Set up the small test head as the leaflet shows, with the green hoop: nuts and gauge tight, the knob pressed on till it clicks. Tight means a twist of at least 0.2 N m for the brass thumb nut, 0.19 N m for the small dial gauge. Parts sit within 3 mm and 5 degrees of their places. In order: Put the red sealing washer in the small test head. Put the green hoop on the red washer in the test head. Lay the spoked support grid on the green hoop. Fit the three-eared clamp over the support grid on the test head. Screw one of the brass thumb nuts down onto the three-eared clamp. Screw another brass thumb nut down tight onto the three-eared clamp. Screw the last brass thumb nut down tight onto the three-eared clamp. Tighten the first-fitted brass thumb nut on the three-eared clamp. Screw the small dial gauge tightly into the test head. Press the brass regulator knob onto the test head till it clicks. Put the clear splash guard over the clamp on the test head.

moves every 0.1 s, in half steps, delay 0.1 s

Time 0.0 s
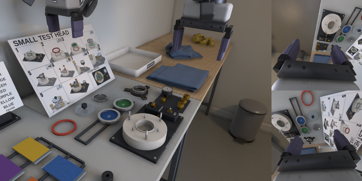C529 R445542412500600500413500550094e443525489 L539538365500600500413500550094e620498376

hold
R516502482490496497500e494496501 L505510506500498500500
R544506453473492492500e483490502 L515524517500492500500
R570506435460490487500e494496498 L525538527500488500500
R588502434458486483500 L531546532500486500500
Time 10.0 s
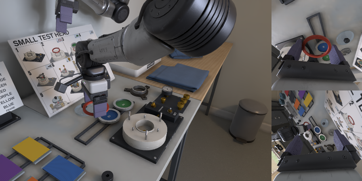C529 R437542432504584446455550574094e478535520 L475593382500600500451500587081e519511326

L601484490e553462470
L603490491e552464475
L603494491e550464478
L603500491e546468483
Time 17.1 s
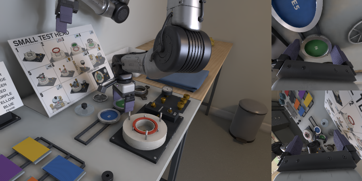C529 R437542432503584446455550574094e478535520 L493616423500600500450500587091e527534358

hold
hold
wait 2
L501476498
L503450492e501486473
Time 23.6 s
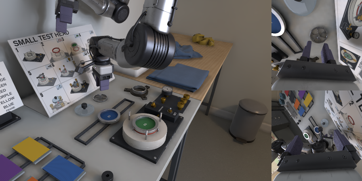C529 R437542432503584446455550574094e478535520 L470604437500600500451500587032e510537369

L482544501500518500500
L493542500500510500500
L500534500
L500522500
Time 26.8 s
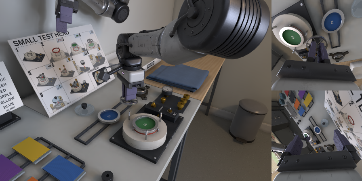C529 R437542432503584446455550574094e478535520 L499590397500600500453500588011e534512327

L559510424500496500500
L542524449
L520532477
L505526496e495508504
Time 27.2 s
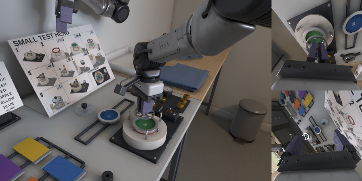C529 R437542432504584446455550574094e478535520 L512592380500600500451500587011e540499318

hold
hold
hold
L500508500503500492500
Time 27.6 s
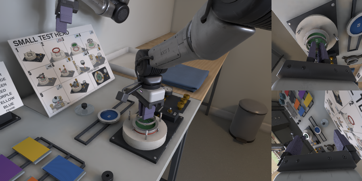C529 R437542432503584446455550574094e478535520 L514596378500600500450500587011e540500319

L500514500507500488500
L500516500507498490500
L502514501504498495500
L500512500
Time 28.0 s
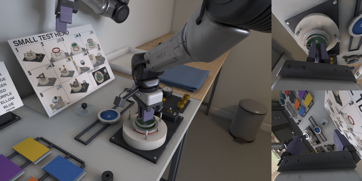C529 R437542432503584446455550574094e478535520 L514598378505600503450500587011e538501319

L497510500
L498508499499500502500
L500506500496500505500
L500506500495500509500
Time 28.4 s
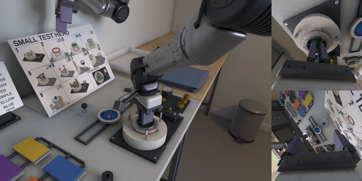C529 R437542432503584446455550574094e478535520 L514601378506600504450500586011e538502320

L502506501494500511500
hold
hold
hold
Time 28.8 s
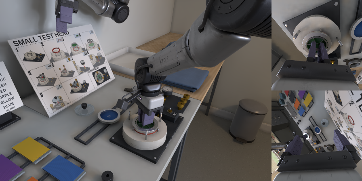C529 R437542432504584446455550574094e478535520 L514602378500600500450500586011e540503321

L500500500500500500510
L500500500500500500508
hold
hold
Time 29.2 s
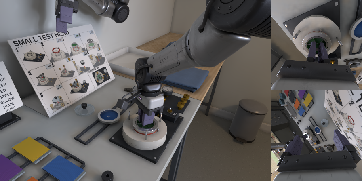C529 R437542432503584446455550574094e478535520 L514602378500600500450500586011e540503321

hold
hold
hold
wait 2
L500476503500496500500
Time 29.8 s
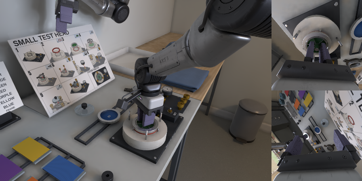C529 R437542432503584446455550574094e478535520 L514602378500600500450500586019e540503321

L500452513500490500540
L500446543500474500540
L497456579500458500540
L498470604500450500540e523562555
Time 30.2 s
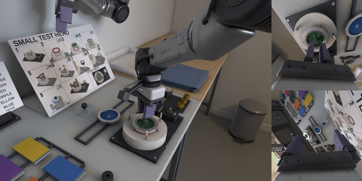C529 R437542432503584446455550574094e478535520 L514594382500600500442500582019e541502320

L498480607500450500540e525572570
L498490607500450500540e529574583
L498496607500450500540e532572596
L497500609500450500537e531568604
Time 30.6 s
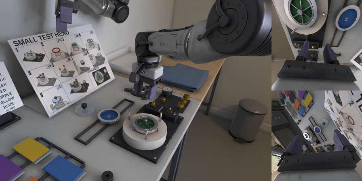C529 R437542432503584446455550574094e477535519 L513589401500600500420500559044e547516334

L497504609500450500500e531562610
L498508607500450500500e531554614
L498510607500450500500e530544619
L498516607499450502500e526536621
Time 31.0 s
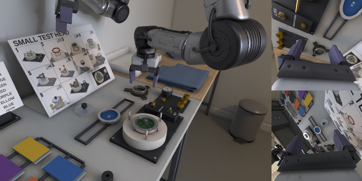C529 R437542432504584446455550574094e478535519 L513590426500600500402500522085e553529357

L498524604500450500500e524526620
L497536599502450501500e532514626
L497546586502454501500e546498634
L500550556500468500500e542488606
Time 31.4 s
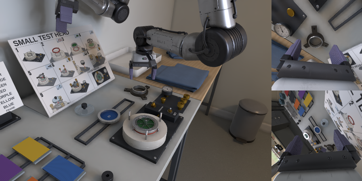C529 R437542432503584446455550574094e477535519 L512595448500600500401500485086e559535383

L502546524500482500500e527488566
L500528500e512494527
hold
hold
